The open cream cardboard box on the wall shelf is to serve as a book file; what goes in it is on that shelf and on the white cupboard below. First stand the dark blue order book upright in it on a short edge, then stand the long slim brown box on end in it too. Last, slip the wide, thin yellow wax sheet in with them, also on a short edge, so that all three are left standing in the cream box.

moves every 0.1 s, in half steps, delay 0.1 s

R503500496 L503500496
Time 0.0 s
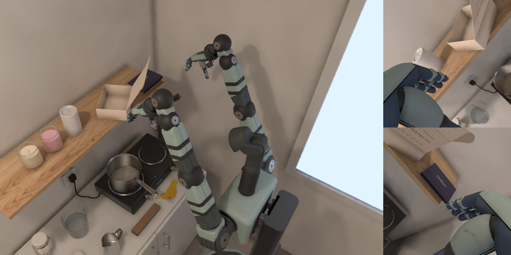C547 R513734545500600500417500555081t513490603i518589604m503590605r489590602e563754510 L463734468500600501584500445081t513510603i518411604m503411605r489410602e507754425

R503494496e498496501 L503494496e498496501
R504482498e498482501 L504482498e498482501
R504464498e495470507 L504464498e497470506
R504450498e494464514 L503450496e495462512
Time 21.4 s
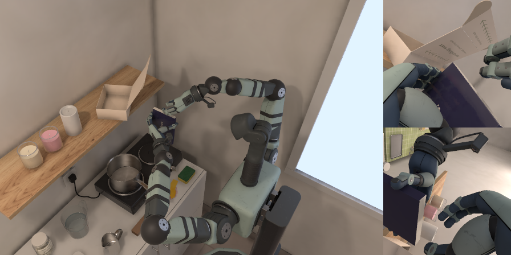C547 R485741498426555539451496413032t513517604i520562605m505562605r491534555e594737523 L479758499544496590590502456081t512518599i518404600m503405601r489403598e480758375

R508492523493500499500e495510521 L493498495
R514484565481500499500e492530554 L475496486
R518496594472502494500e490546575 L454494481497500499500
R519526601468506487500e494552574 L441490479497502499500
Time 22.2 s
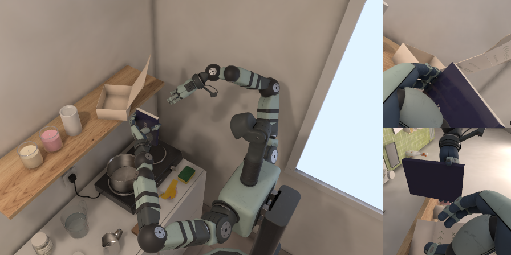C547 R490756523440576525440479422032t513517604i520562605m505562605r491534555e594751543 L459753492546497589589500454081t513518599i518404600m503405601r489404598e477764370

R507604512482520475500 L437458497
R505606509484520474500 L437456504503498501500t500474507m501512503r500506502
R506608506487522475500e483520518 L440454511504494503500
R504608503487524475500 L443452517504492503500
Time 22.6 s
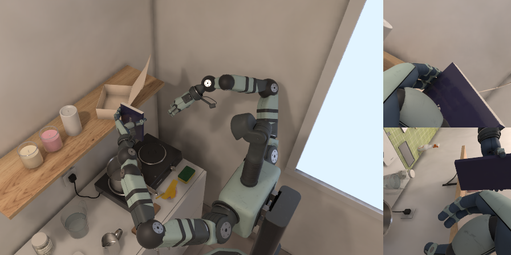C547 R491779525459588523426483435032t513517604i520562605m505562605r491534555e593755547 L445745493546496589589502455081t513519599i518405600m503405602r489404598e476762376

R503608501486526478500 L448450521504490503500
R503608501487528480500 L451446524506488503500
R503608501489530483500 L456448528506486503500
R501606502489532483500 L462450531506486503500
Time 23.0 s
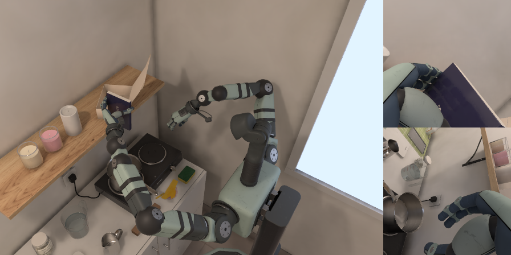C547 R491802526478595521412490453032t513517604i520562605m505562605r491534555e589759550 L433734498539494592592505462081t513519599i518405600m503405602r489405599e475758386

R502608504488532486500 L468454537505484502500
R501608506487534489500 L471458543505484502500
R499606507488534490500 L476464549505486502500
R500606509489534492500 L483472554504488500500
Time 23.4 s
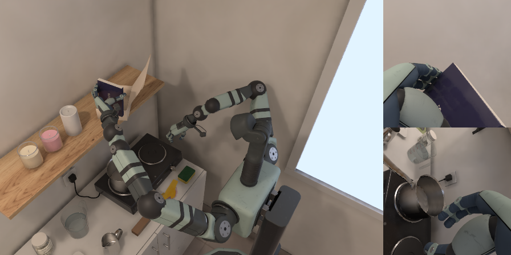C547 R491826527491598515403495477032t513517604i520562605m505562605r491534555e581763552 L426725507529491595596507472081t513519599i518405600m503406602r489405599e476755400

R502608508490536494500 L491482555505490497500
R506606506488536495500 L494494553504492495500i499515505
R507606505489536497500 L496504548503494494500
R510608506490536498500e455554513 L497510545502496492500
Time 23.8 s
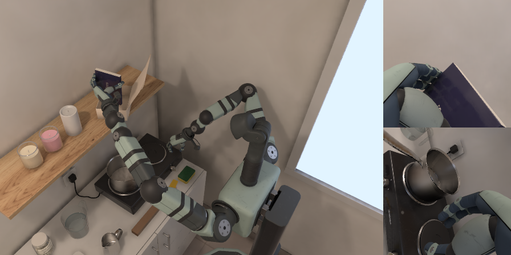C547 R492849529499600508400499504032t513517604i520562605m505562605r491534555e572770554 L423724519523488596597505477081t513519599i517404600m503405602r489405599e477755413

R516608505493536499500e457560514 L499514537501498493500
R522606507494536501500 L501514531502500495500
R527604504494536501500 L501514524502500495500
R532604501494536501500 L502514517500498496500
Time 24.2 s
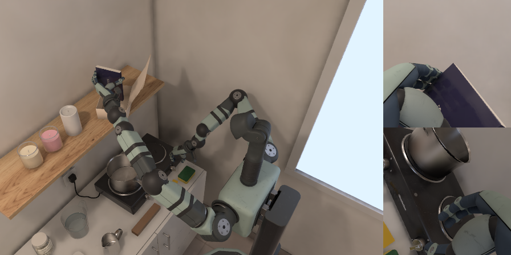C547 R495872530501600502405500530032t513517604i520562605m505562605r491534555e563782556 L422727527522486596598501478081t513519599i517404600m503405602r489405599e477757420

R529580498495528503500 L503510510500498496500
R517538498
hold
R502498499 L504498495
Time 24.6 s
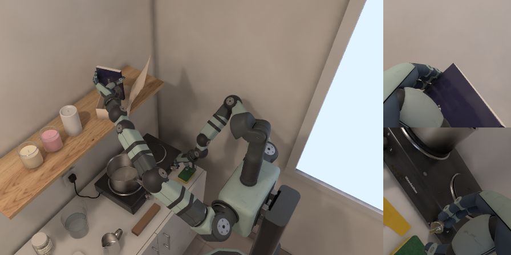C547 R499883530500600500409500542032t513517604i520562605m505562605r491534555e560789556 L422729529521485597598499479081t513519599i517404600m503405602r489405599e477758422

hold
hold
hold
R501498497 L504498498i500515504r500505502
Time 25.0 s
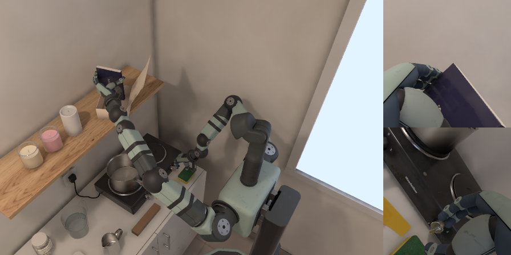C547 R499883530500600500409500541032t513517604i520562605m505562605r491534555e560789556 L422729529521485597598499479081t513519599i517404600m503405602r489405599e477758422

R498498496 L505498497
hold
hold
Li500514504r500506502
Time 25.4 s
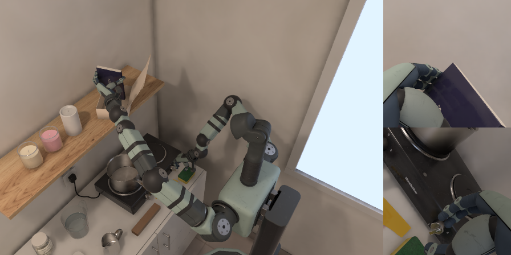C547 R498883530500600500409500541032t513517604i520562605m505562605r491534555e560789556 L422729529521485597598499479081t513519599i517405600m503406602r489405599e477758422

hold
L504502498498502501500
L503520501499504503500
L502538508499504503500
L500546518499508503500
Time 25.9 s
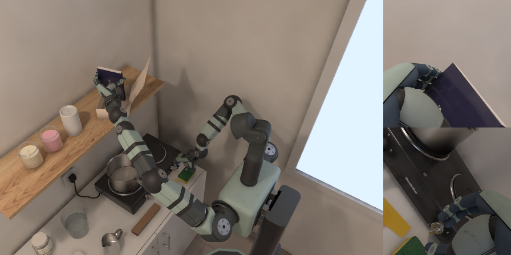C547 R498883530500600500409500541032t513517604i520562605m505562605r491534555e560789556 L422733530523486596597500477081t513519599i517405600m503406602r489405599e476760422

L503546528498512501500
L503542532498514501500
R502498499 L505536531500512500500
L506534528500512500500
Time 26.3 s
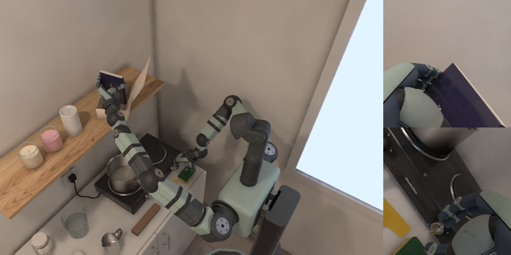C547 R498883530500600500409500541032t513517604i520562605m505562605r491534555e560789556 L422742537532487594595500468081t513519599i517405600m503406602r489405599e474766428

L506532524500512500500t498472507
L504520512
hold
hold
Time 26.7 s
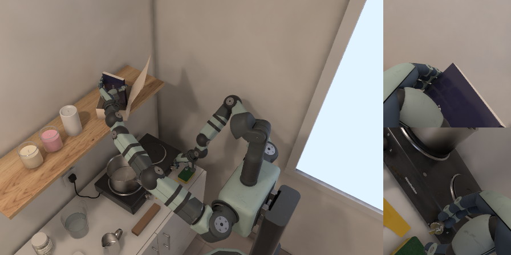C547 R498883530500600500409500541032t513517604i520562605m505562605r491534555e560789556 L422747541537487592593500463081t513519599i517405600m503405602r489405599e473771433

hold
hold
hold
L504498495
hold
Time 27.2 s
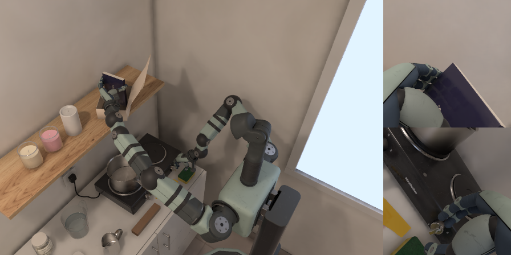C547 R498882530500600500409500541032t513517604i520562605m505562605r491534555e560789556 L423746540536487592593500463081t512519599i517405600m503405602r489405599e473771433

hold
hold
L504506495498500501500
L504514495
L502518495
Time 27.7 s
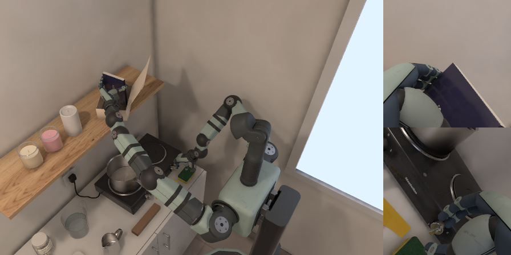C547 R498883530500600500409500541032t513517604i520562605m505562605r491534555e560789556 L423748540537488592593500463081t512519599i517405600m503405602r489405599e473771432

L502516495t500472507i500513504r500507503
L504510495
hold
Lr500508503
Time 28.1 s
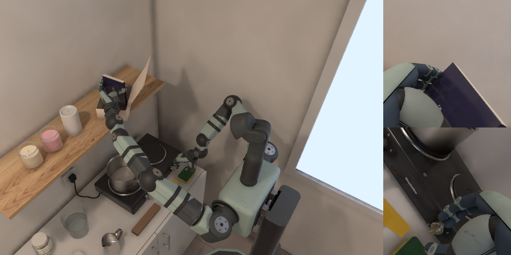C547 R498882530500600500409500541032t513517604i520562605m505562605r491534555e560789556 L423750540536488592593500463081t514519599i518404600m504405602r489405599e472771431

hold
Lt502477507i499510503m500508501r500507502
Lt499493503i500503502m500503501r500502501
Lt499500500i500499500m500499500r500499500
Lt499500500r500499499
L504502498t498500499i500500499m500499499r500499499
Lt499501499i500500499
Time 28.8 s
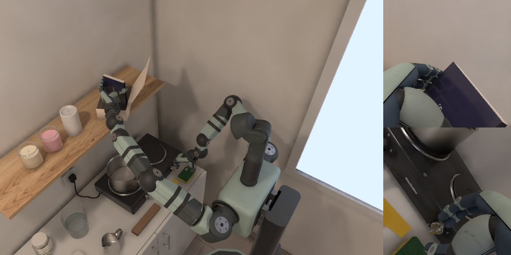C547 R498882530500600500409500541032t513517604i520562605m505562605r491534555e560789556 L423750540537488592593500463081t516521598i518402599m504403602r490403598e472771431

Lt498502498i500498498m500497498r500497498
Lt498506495i499493494m500492493r500495496
Lt495508493i499490492m500489491r500492494
Lt498506495i500493495m500492494r500492494
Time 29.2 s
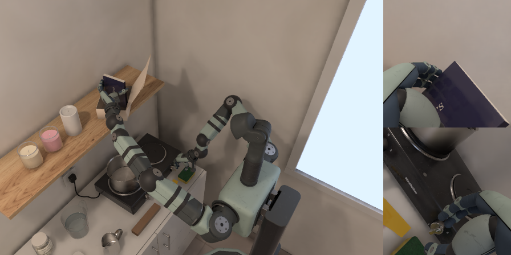C547 R498883530500600500409500541032t513517604i520562605m505562605r491534555e560789556 L423751540537489592593500463081t513527593i518396594m504397596r490398595e472772431

Lt499502498i500497499
hold
L502496492t501499501i500501501
L495488478
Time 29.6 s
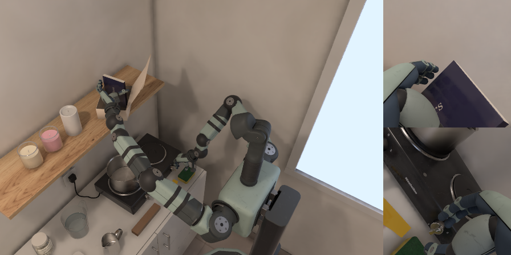C547 R498883530500600500409500541032t513517604i520562605m505562605r491534555e560789556 L423750540537488592593500463081t512529592i518393593m504392594r490393591e472771431

L489480458
L486472440
L487470428
L487466421
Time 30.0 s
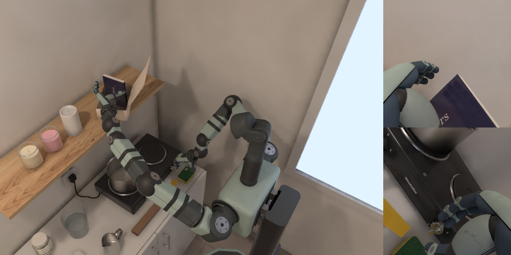C547 R498883530500600500409500541032t513517604i520562605m505562605r491534555e560789556 L420745530536488592593500463081t513528592i518394593m504392594r490393591e470768422

L491466423
L497478452
L502492483
hold
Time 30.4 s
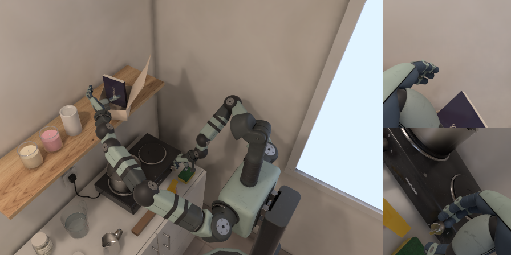C547 R498882530500600500409500541032t513517604i520562605m505562605r491534555e560789556 L418741519537488592593500463081t513528592i518394593m504392594r490393591e470765413

hold
hold
hold
Lt500498502i500502502m500501501r500501501
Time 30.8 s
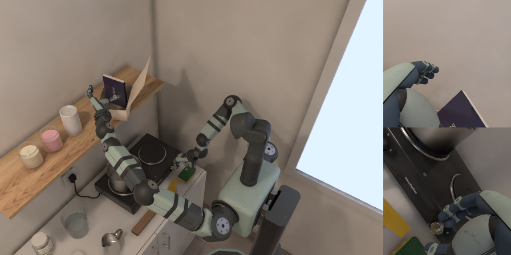C547 R498883530500600500409500541032t513517604i520562605m505562605r491534555e560789556 L418741520537488592593500463081t513528592i518394593m504392594r490393591e470765413

Lt501494505i501507506m500505504r499520507
Lt502488508i502512509m501512508r500555500
Lt499485509i502513508m501514509r501567477
Lt500488507i501511506m501513508r502552462
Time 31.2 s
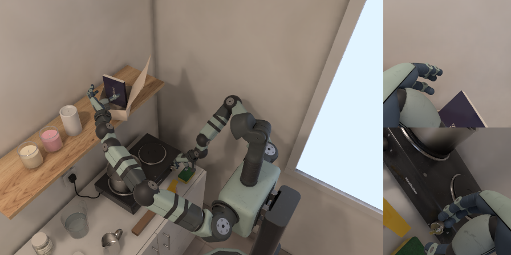C547 R498882530500600500409500541032t513517604i520562605m505562605r491534555e560789556 L418741519537488592593500463081t514518600i519404601m504402601r490443592e470765413

Li500507504r502523467
Lt500497501i500504502
Lr501501494
L505500493498500501500t499494501i500502501m500503500r500500495
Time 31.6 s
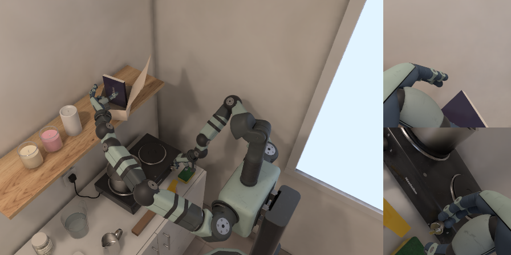C547 R498882530500600500409500541032t513517604i520562605m505562605r491534555e560789556 L418741520537488592593500463081t513511603i520411604m505410605r492466559e470765413

L523508470486502503500t499490501i500505501m500506500
L542518442472504506500i500508501m500509500
L552526418467504511500t500493500i500510500m500510500
L550534410468504512500t500495500i500504500m500505500
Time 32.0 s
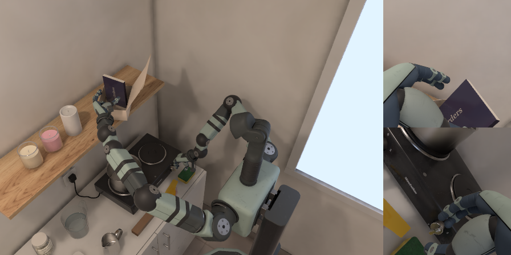C547 R498883530500600500409500541032t513517604i520562605m505562605r491534555e560789556 L425745510538505592592498462070t512501604i519419606m505419605r491466555e473758400

L543544411471504513500i500504500m500505500e522486414
L536554418474504514500t500495500i500501500m500502500
L532564424476504515500t501488500i500505500m500505500r500500499
L531570431479504516500t500499500i500501500m500502500r500501500
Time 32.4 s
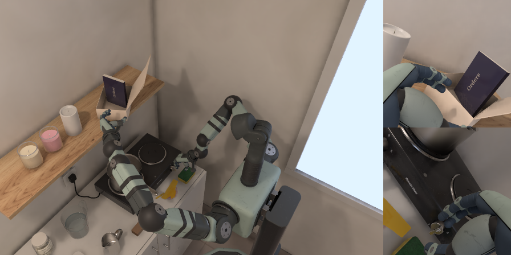C547 R498882530500600500409500541032t513517604i520562605m505562605r491534555e560789556 L433757492539526588592499460059t513495604i519423605m505423605r491466555e478756381

L532578440480504517500i500501500
L530584450481506519500r500500501
L528590463481508519500t500503500
L526596473482508517500
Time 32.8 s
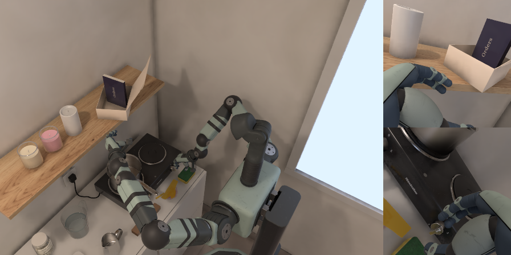C547 R498882530500600500409500541032t513517604i520562605m505562605r491534555e560789556 L438776481538543582590506456059t513496604i519424605m505425605r491466556e481760369

L525600482482508517500
L525600487483506516500
L524600490482506514500
L525600491482506512500
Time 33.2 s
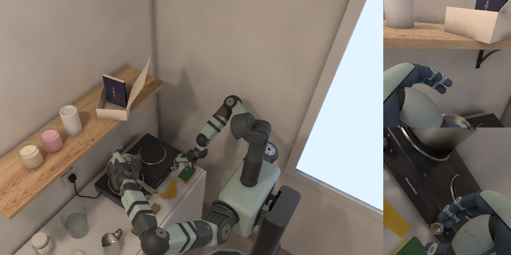C547 R498883530500600500409500541032t513517604i520562605m505562605r491534555e560789556 L443798478536557574587510451060t513497604i519424605m505425605r491466556e480763367

L523600492481506510500
L522602491481506510500
L521602489481506510500
L522602486478504509500e479514520
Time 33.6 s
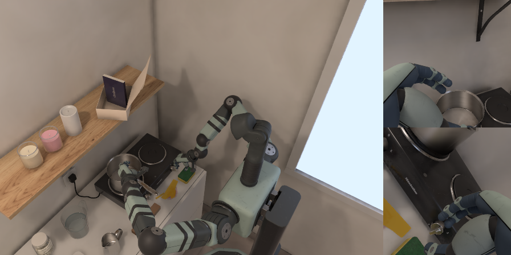C547 R498882530500600500409500541032t513517604i520562605m505562605r491534555e560789556 L447820475534569564583509446060t513497604i519424605m505425605r491466556e477765369

L521600484478504509500e477514526
L520600483478504509500
L519600481477502508500
L518600479475502509500
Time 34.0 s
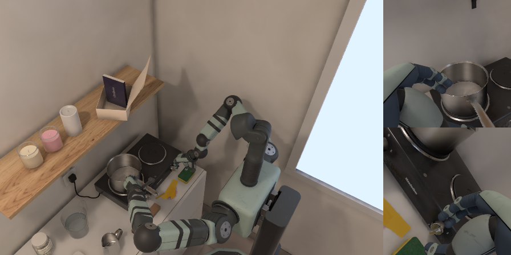C547 R498882530500600500409500541032t513517604i520562605m505562605r491534555e560789556 L451842471531581550582505443060t513497604i519424605m505425605r491466556e473767375

L516600478476502510500
L516600478474502511500
L516600478474500511500
L517600482474502511500
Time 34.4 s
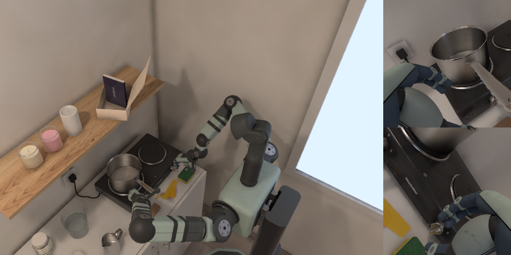C547 R498882530500600500409500541032t513517604i520562605m505562605r491534555e560789556 L454864466525591534581500441060t513497604i519424605m505425605r491466556e467771385

L518602488475502513500
L518602495476502515500
L519602506479500516500e474562588
L523600517484498517500e481574596
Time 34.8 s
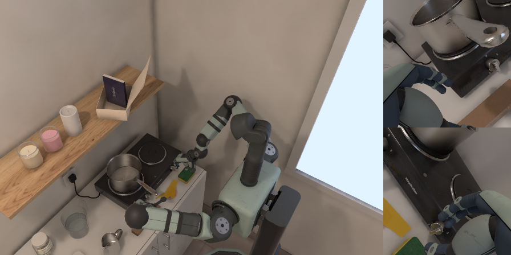C547 R498883530500600500409500541032t513517604i520562605m505562605r491534555e560789556 L457886465515597517580498440060t513497604i519424605m505424605r491466556e462780402

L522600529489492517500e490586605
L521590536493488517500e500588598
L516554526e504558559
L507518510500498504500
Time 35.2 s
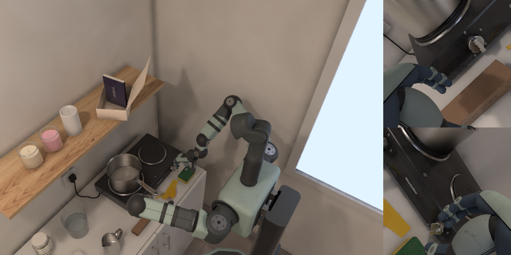C547 R498883530500600500409500541032t513517604i520562605m505562605r491534555e560789556 L460904471504599512583503445060t513497604i519424605m505424605r491466556e461796420

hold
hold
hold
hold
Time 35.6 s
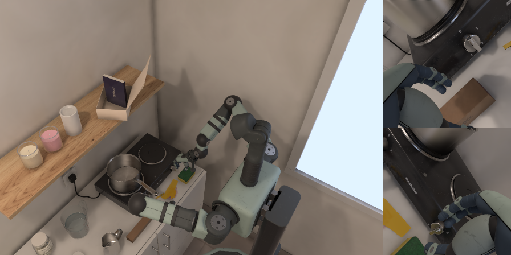C547 R498882530500600500409500541032t513517604i520562605m505562605r491534555e560789556 L460904471504599512583504445060t513497604i519424605m505424605r491466556e461796420

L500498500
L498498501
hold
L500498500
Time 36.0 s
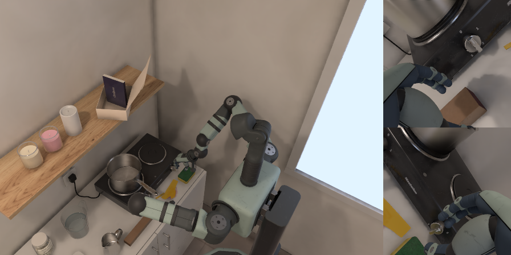C547 R498883530500600500409500541032t513517604i520562605m505562605r491534555e560789556 L460904471504599512583504445060t513497604i519424605m505424605r491466556e461796420

hold
hold
L482506478499498498500
L463516461498498496500
L461526462498498496500
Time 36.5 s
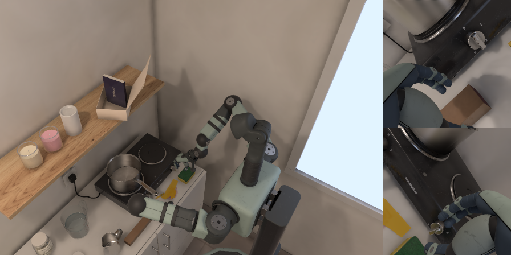C547 R498883530500600500409500541032t513517604i520562605m505562605r491534555e560789556 L456906468505599511584502446060t513497604i519424605m505424605r491466556e460796417

L475532475498498496500
L492538489
L502536499
L504522503
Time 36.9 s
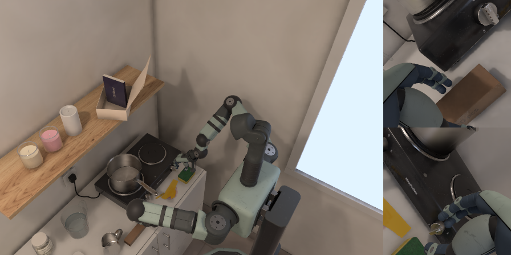C547 R498882530500600500409500541032t513517604i520562605m505562605r491534555e560789556 L453914464507599510584500446060t513497604i519424605m505424605r491466556e460802417

hold
L502500499
hold
hold
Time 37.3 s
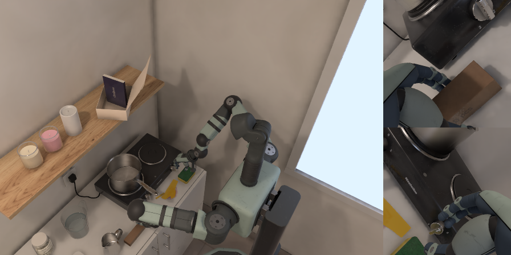C547 R498882530500600500409500541032t513517604i520562605m505562605r491534555e560789556 L453915465506599510584500446060t513497604i519424605m505424605r491466556e460803417

hold
Lt500495500i500503500m501503500
Lt500494500i500504500m501505500
Lt500494500i500504500m500505500
Lt500495500i501504500m500505500
Lt500495500i501505500m500505500
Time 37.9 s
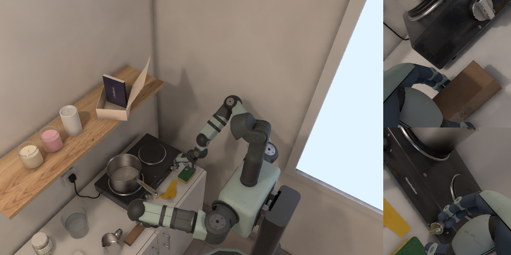C547 R498882530500600500409500541032t513517604i520562605m505562605r491534555e560789556 L453915465506599510584500446050t513491604i519428605m505429605r491466556e460803417

Lt500495500m500505500
Lt500496500i500505500m500505500
Lt500496500i500505500m500505500
Lt500496500i500505500m500505500
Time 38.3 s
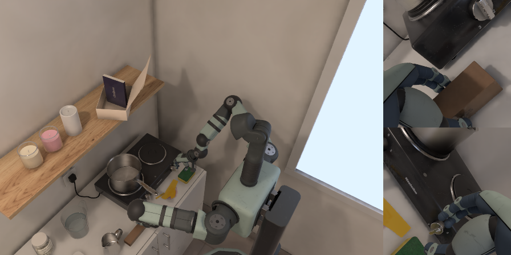C547 R498883530500600500409500541032t513517604i520562605m505562605r491534555e560789556 L453915465506599510584500446040t513486604i520434605m505435605r491466556e460803417

Lt500501500i500505500m499500500
Lt499500500i500501500m500501500
Lt501486498i499506499m500507498r500500498
Lt502471492i498512497m500514495
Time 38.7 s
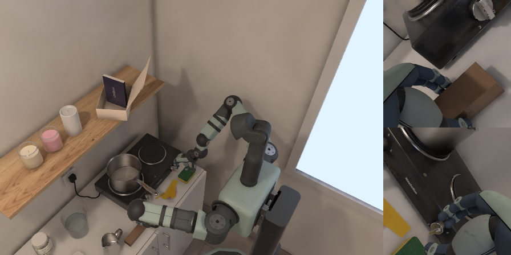C547 R498882530500600500409500541032t513517604i520562605m505562605r491534555e560789556 L453915465506599510584500446037t512486604i520437606m505437605r491466556e460803417

Lt504463486i498517495m499517493r500500497
L508484494t504465487i498517495m499517494
L521460484t504465487i498519495m499519494r500500498
L533444478r500500498
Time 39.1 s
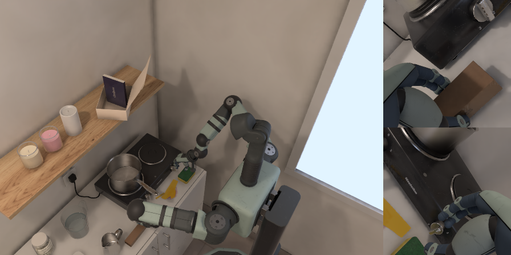C547 R498883530500600500409500541032t513517604i520562605m505562605r491534555e560789556 L454911463506599510584500446033t513483604i519437605m505437605r491466553e460800416

L544440472r500500498
L539454475
L520476487t503465486r500500498
hold
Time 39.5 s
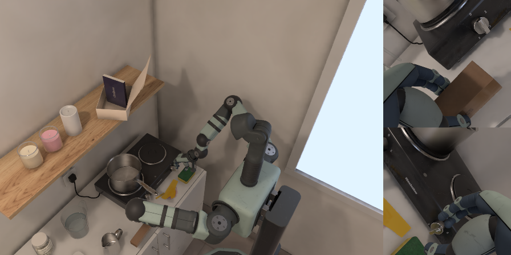C547 R499882530499600500409500541032t513517604i520562605m505562605r491534555e560789556 L461902459506599511584501446033t513484604i519438605m504438605r491466550e460792412

hold
Lr500499498
hold
hold
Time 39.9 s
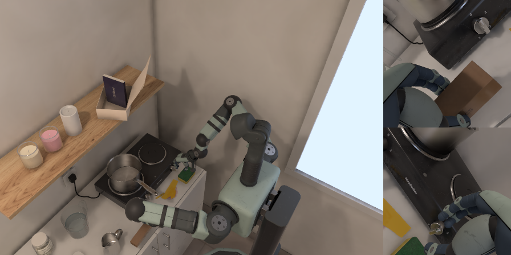C547 R498883530500600500409500541032t513517604i520562605m505562605r491534555e560789556 L461902459506599510584500446033t513483604i519438605m504438605r491465548e460792412

L504498498
Lt502465486r500499499
hold
hold
